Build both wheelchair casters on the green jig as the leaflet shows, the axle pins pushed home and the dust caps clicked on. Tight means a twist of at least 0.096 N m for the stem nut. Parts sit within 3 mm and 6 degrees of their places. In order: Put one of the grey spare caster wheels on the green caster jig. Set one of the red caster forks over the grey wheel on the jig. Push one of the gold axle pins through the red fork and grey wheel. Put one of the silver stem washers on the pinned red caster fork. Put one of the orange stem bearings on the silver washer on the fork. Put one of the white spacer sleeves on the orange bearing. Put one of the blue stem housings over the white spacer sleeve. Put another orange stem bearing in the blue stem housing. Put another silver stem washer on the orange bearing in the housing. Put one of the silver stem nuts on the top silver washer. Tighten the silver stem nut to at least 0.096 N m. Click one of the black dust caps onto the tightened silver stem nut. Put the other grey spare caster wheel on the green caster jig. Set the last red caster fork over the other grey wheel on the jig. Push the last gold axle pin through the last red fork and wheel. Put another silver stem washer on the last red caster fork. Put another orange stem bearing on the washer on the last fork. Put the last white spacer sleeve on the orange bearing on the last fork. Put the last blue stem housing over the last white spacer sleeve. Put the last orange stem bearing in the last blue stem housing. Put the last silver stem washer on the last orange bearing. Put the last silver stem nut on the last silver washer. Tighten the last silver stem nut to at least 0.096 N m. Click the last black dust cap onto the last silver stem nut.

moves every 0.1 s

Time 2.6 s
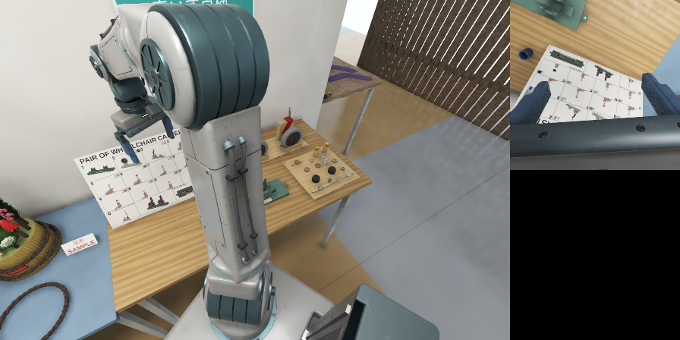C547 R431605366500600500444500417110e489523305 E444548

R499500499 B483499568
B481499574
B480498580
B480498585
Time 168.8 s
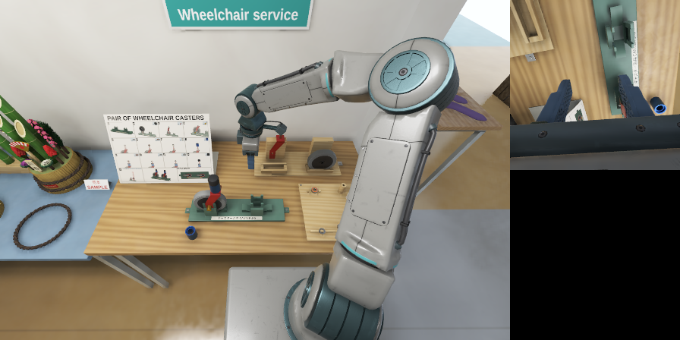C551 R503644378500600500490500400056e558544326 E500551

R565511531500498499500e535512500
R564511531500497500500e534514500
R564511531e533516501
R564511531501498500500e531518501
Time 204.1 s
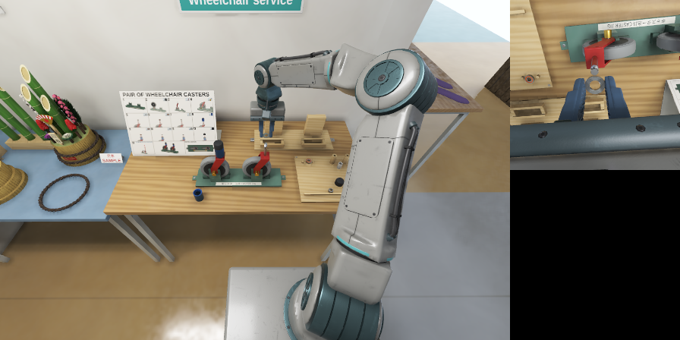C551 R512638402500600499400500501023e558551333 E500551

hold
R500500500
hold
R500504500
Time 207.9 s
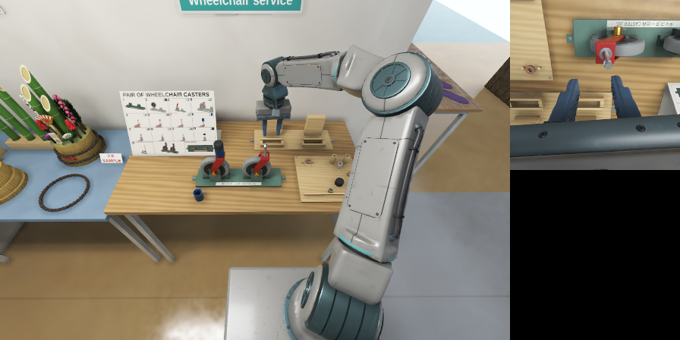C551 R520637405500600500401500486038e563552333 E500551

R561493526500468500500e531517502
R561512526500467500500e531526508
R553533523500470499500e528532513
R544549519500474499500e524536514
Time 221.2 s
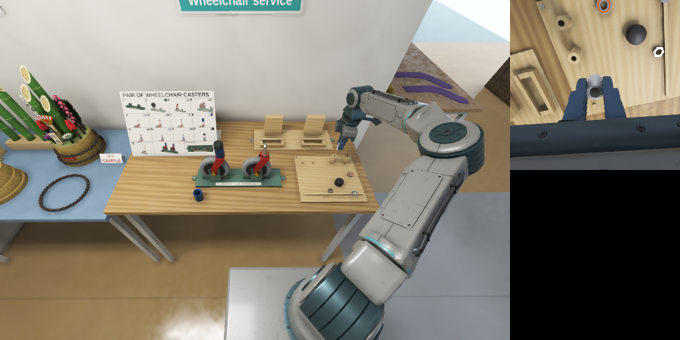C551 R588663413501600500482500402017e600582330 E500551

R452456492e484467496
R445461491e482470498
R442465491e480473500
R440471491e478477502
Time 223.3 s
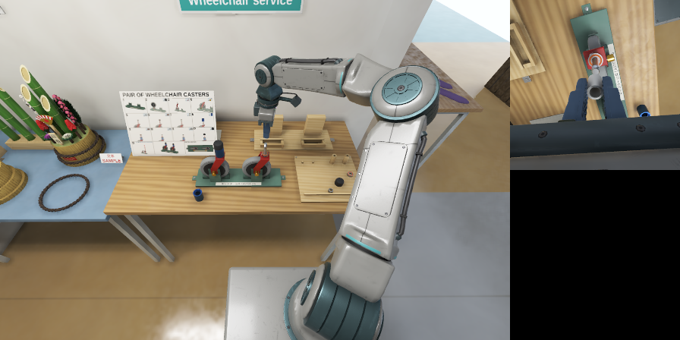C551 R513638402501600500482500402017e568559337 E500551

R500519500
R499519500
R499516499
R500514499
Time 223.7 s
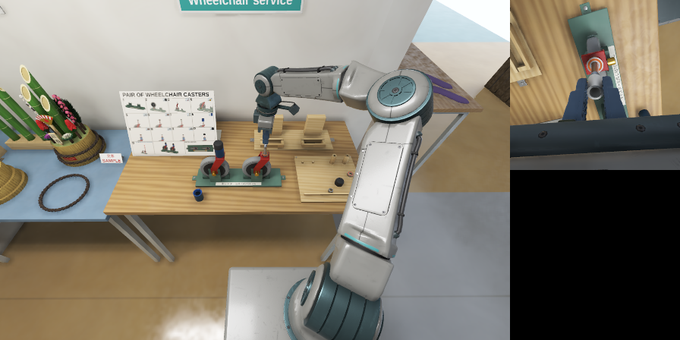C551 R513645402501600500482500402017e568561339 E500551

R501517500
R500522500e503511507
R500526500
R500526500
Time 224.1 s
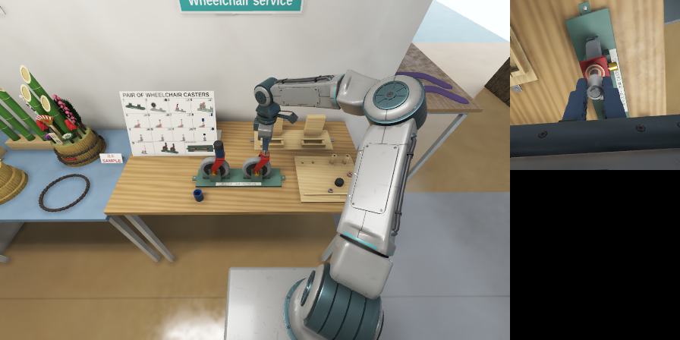C551 R513655402501600500482500402017e568566341 E500551

R500519500
R499512500
R500505500
hold
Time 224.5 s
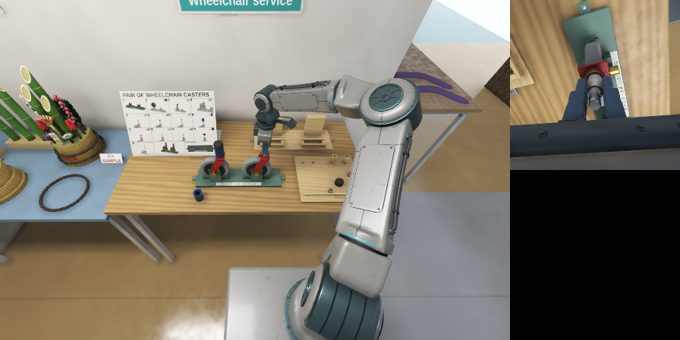C551 R513659402501600500482500402017e568568343 E500551

hold
R500500500500500500515
hold
hold
R500500500
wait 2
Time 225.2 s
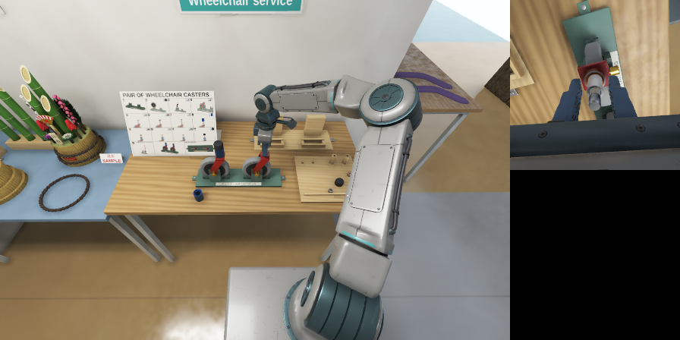C551 R513659402501600500482500402032e568568343 E500551

R500493500
R500483500
R499468499
R496459496e499483489
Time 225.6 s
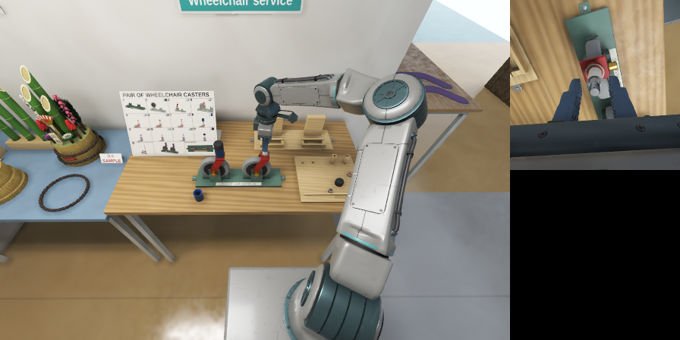C551 R512650401501600500482500402032e568565341 E500551

R485460488e495482489
R474470478
R461490469
R453509464500500500521
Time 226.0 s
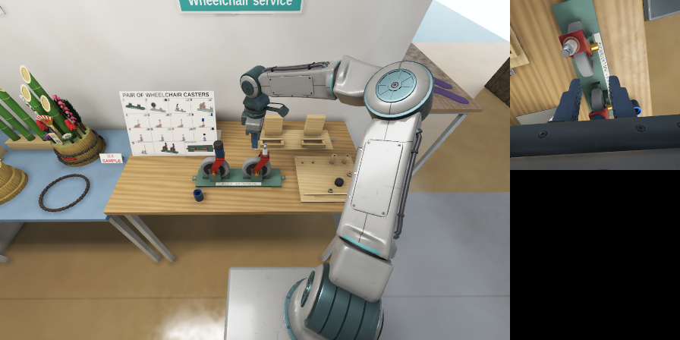C551 R500641392501600500482500402032e564557337 E500551

R449523464e474500508
R448527467e470506513
R448531472e465512516
R448535477e461516518
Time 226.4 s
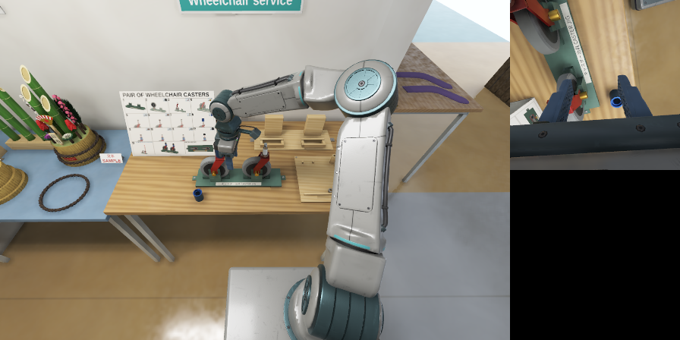C551 R479653380501600500482500402053e552558341 E500551

R448539482e458522520
R448541487e455527520
R449543493
R451545497
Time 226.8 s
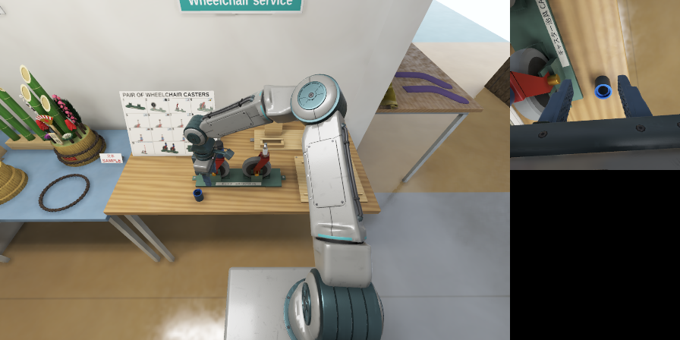C551 R459670376501600500482500402053e534569349 E500551

R455543500
R461539501
R471528502
R482517501
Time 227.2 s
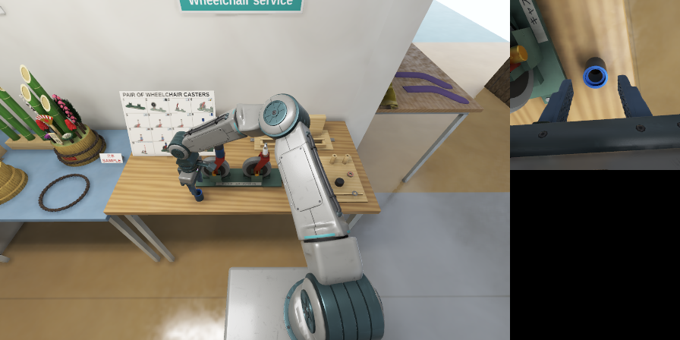C551 R444684376501600500482500402053e518582353 E500551

R493507502e495509502
Re501505502
R501500501
hold
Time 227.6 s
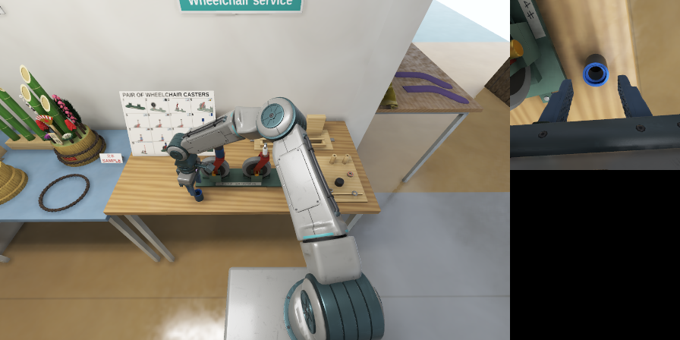C551 R443685376501600500482500402053e516585353 E500551

hold
hold
R500507500
R500515499
R500524499
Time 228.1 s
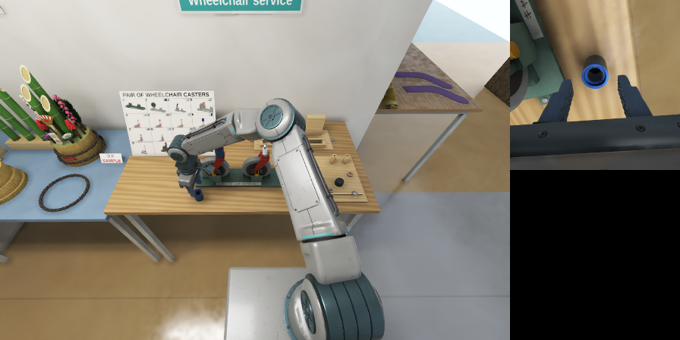C551 R443688376501600500482500402053e516586354 E500551

R500528500
R500525500
R500517500
hold
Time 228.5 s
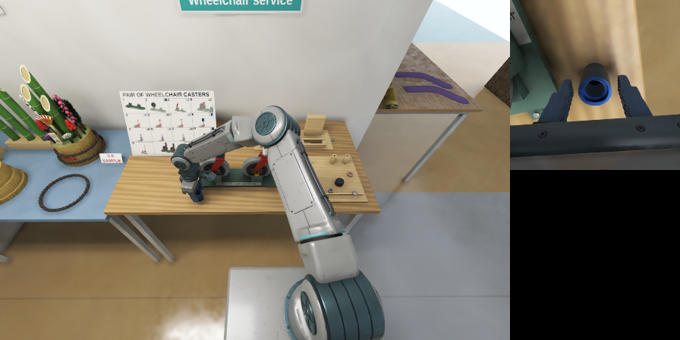C551 R443697376501600500482500402053e513591355 E500551

hold
R500500500
R500500500500500500460
R500500500500500500460
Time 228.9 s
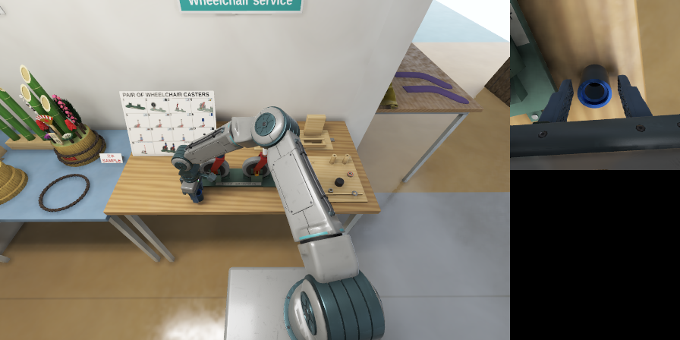C551 R443698376501600500483500402051e513592355 E500551

R500500500500500500460
R501500500500500500490
R501500500500500500490
R500500500500500500490
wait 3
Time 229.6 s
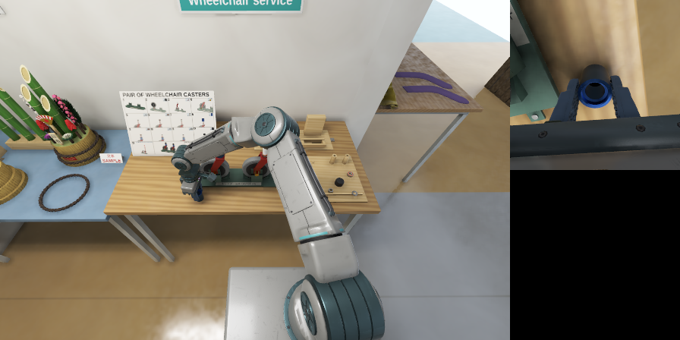C551 R443698376501600500483500402036e513592355 E500551

hold
R501491500
R502481500e508490499
R510464500
R521453499
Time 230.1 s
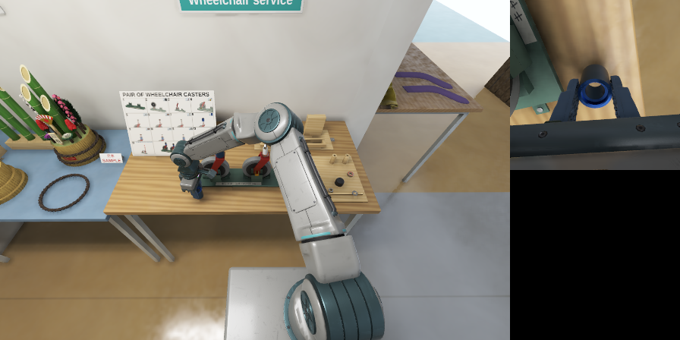C551 R445691376501600500483500402036e516587354 E500551

R534445500
R545445501e546458489
R550446505e550461487
R552448508e550465484
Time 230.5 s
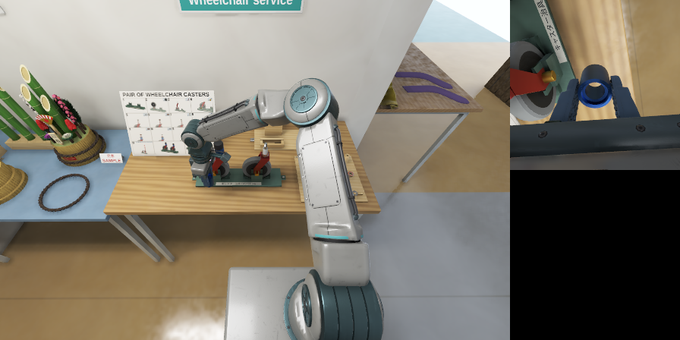C551 R460669377501600501482501402036e533570350 E500551

R552450512
R552452515
R553454520
R553456524e539484481
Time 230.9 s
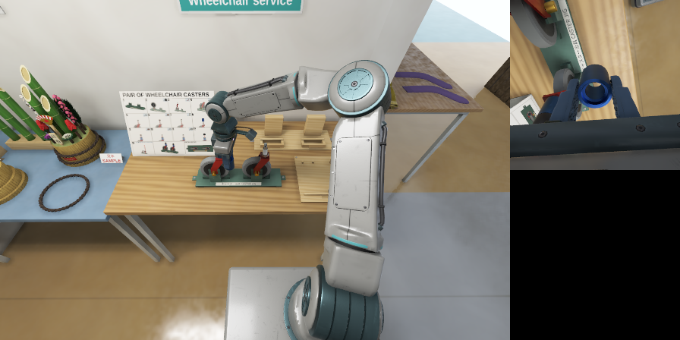C551 R481649382500600500482500402036e551558341 E500551

R553459529e535490484
R553461532e529494486
R550466533e523497489
R545471531e517501494
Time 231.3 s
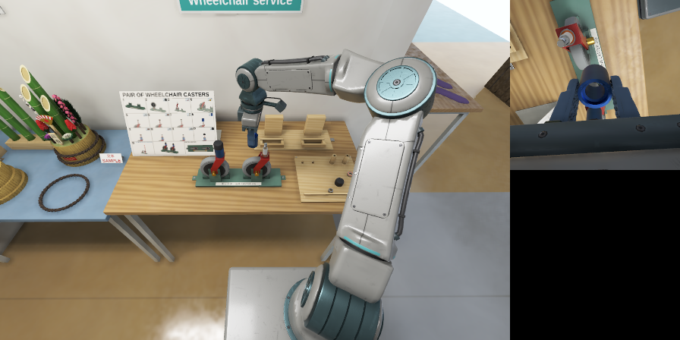C551 R502633394500600500482500402036e564555335 E500551

R534480525
R522487517
R509494508
hold
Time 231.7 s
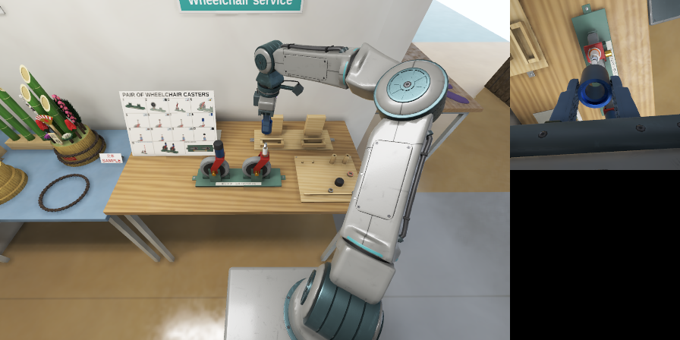C551 R513627402500600500482500402036e567555334 E500551

hold
hold
R500500500
R500504500
R500512500
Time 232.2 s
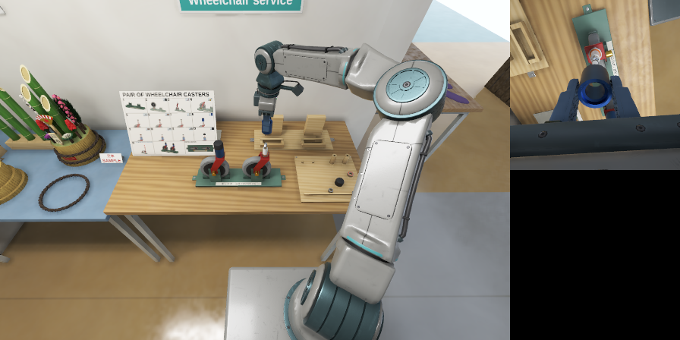C551 R513628402501600500482500402036e567556334 E500551

R499522500
R500530501
R500530501
R500525500e503511508
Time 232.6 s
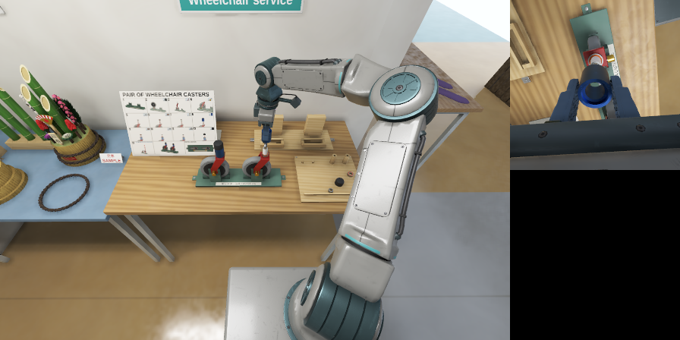C551 R513640402501600500482500402036e567559337 E500551

R499519499e503510507
R500516500
R500519500
R499525500
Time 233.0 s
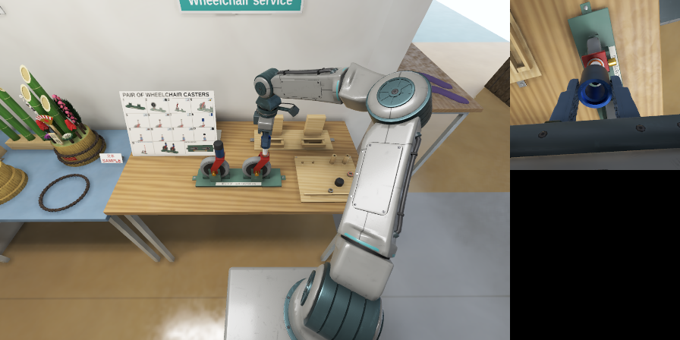C551 R512647402501600500482500402036e568563339 E500551

R499528499
R500525500
R500519500
R500513500
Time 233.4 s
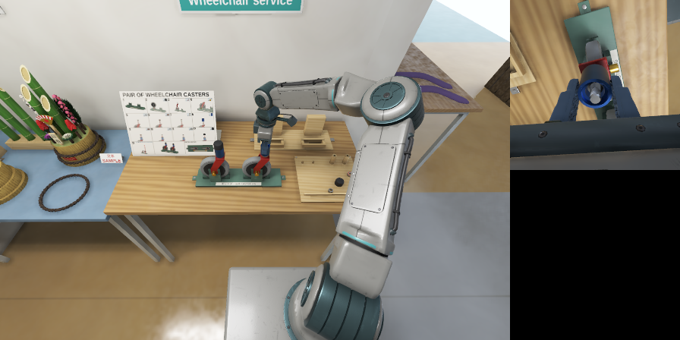C551 R512657402501600500482500402036e568566342 E500551

R500508500
R500503500
hold
hold
R500500500500500500515
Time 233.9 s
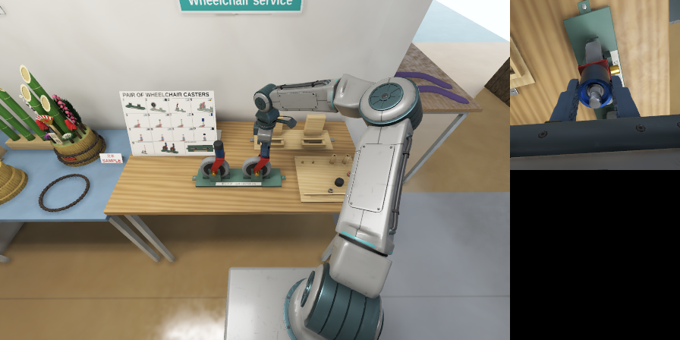C551 R512658402501600500482500402036e568567343 E500551

hold
hold
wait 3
R500493500
R501484499e502495496
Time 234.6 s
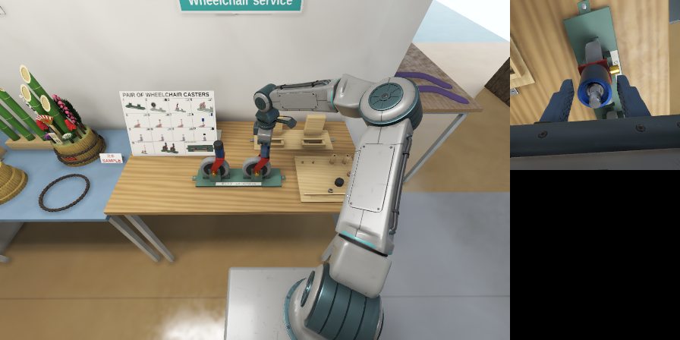C551 R512658402501600500482500402051e568567342 E500551

R504471499e504489492
R510465497e507485487
R527476493e518485481
R547494488e530490477
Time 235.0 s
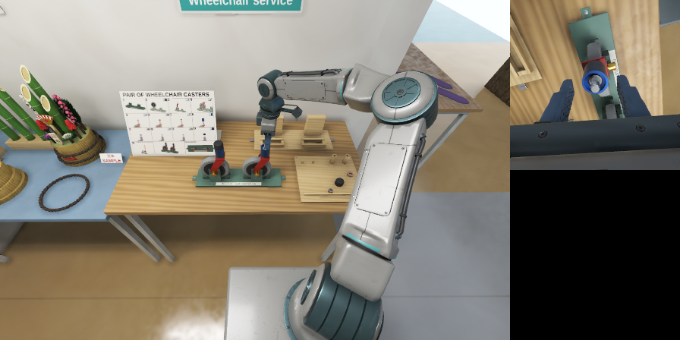C551 R517646400501600500483500402051e572561337 E500551

R561510487e538495476
R564516487499500500493e538500476
R563521489e536505478
R563523492e534508480
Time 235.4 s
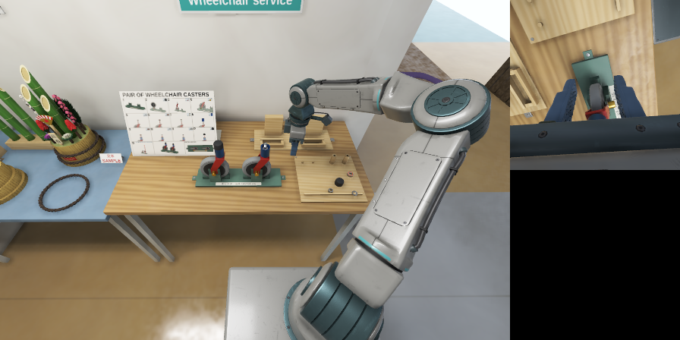C551 R542652395501600499482499402044e586561328 E500551

R562525496e532512483
R562526499e529515486
R561528502e527519489
R561528505e525522491
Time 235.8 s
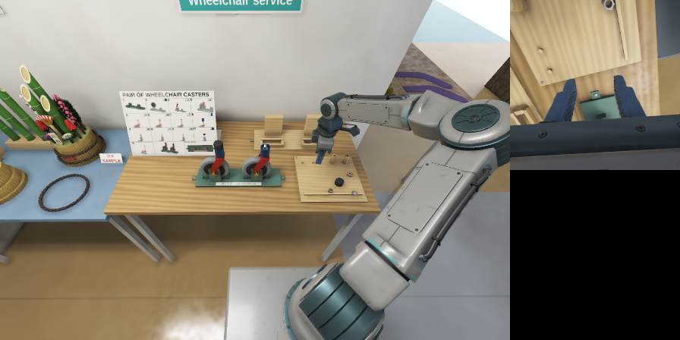C551 R567662394500600499482499402044e599567322 E500551

R559531507e523527495
R559532510e520530498
R557533513e517532501
R555534515e514535504
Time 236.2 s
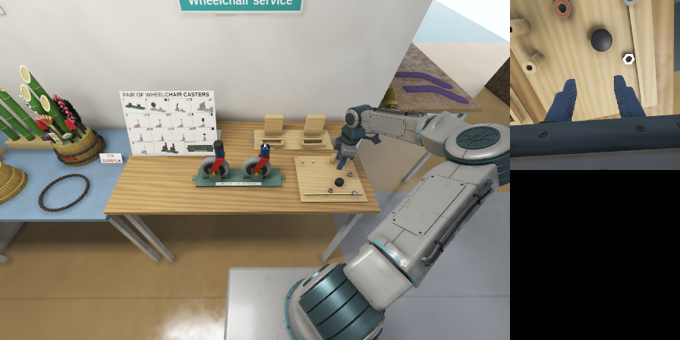C551 R590675397500600499483499402044e607579321 E500551

R551533516e510535507
R545529515e507533507
R533521512
R520513508
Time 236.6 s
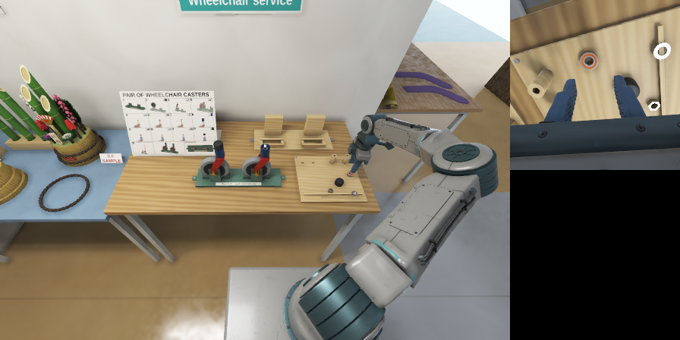C551 R608687403500600498482498402044e610593323 E500551

R508505504
R502501501
R500500500
hold
hold
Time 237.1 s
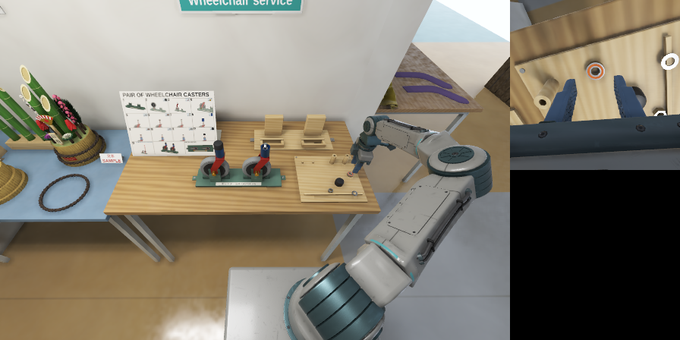C551 R611688404500600499483499402044e610594324 E500551

R499506500
R499513500
R500522500
R500526500
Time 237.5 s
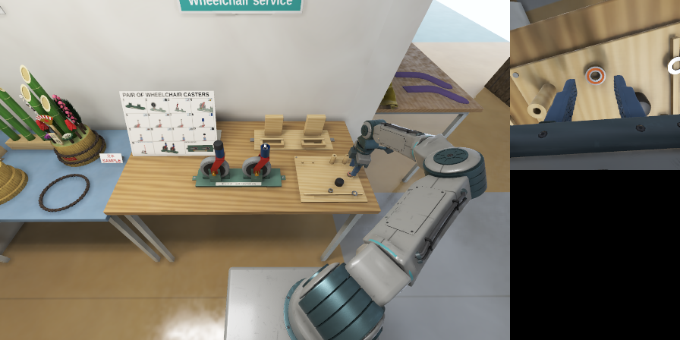C551 R611695404500600499483499402044e610597325 E500551

R500522500
R499515500
R500506500
hold
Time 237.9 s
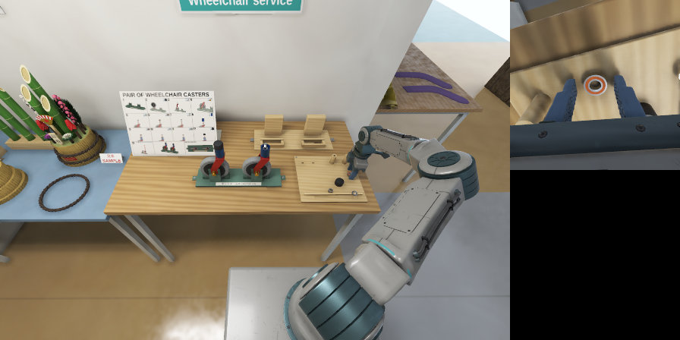C551 R611700404500600499483499402044e610601326 E500551

hold
R500500500500500500460
R500500500500500500460
R500500500500500500473
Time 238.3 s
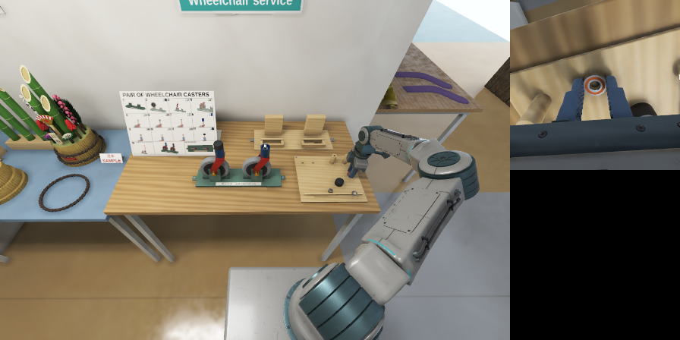C551 R611700404501600499483499402026e610601326 E500551

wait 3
R499492500
R497482500e502491495
R487469500
R475462498
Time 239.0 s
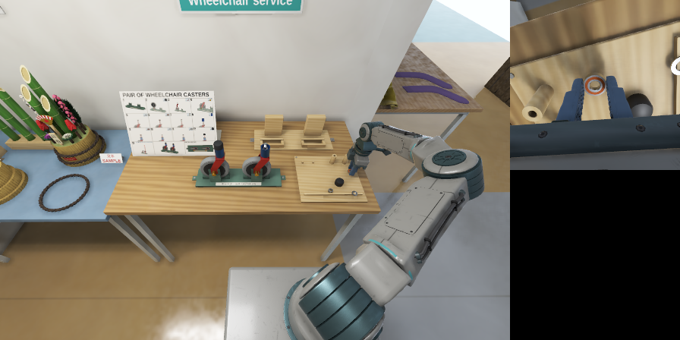C551 R609694404501600499483499402026e610597325 E500551

R457460498
R444462498
R436464498e482469505
R435465498e481473506
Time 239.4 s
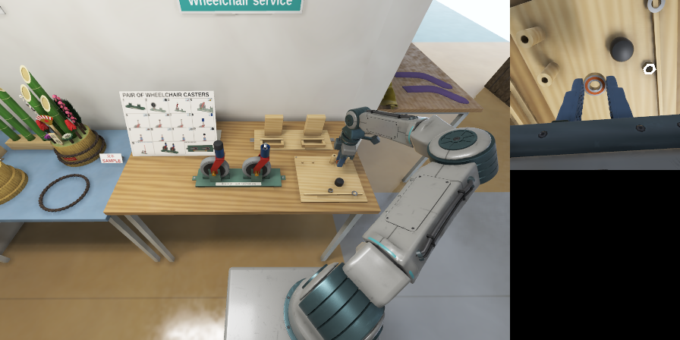C551 R588678403501600499482500402026e604582326 E500551

R436466497
R437465498
R436465498
R437465498e473478509
